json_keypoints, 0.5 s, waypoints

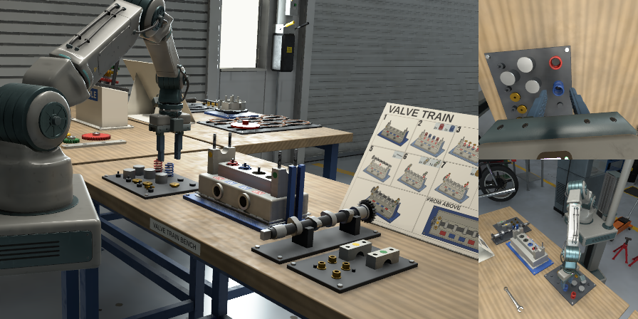R 437 502 888, 0 0 -100, 94 33 0, 44. Base. Camera 50 -1123 1244, 34 92 -21, 94 -34 4
{"arm": {"points": [437.3, 501.5, 1007.6, 406.4, 491.1, 887.7, 467.2, 512.3, 887.5]}, "base": [0.0, 0.0, 0.000]}

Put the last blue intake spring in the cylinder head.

{"arm": {"points": [437.1, 501.6, 991.6, 406.3, 491.4, 871.7, 467.1, 512.5, 871.6]}, "base": [-0.1, 0.0, 0.000]}
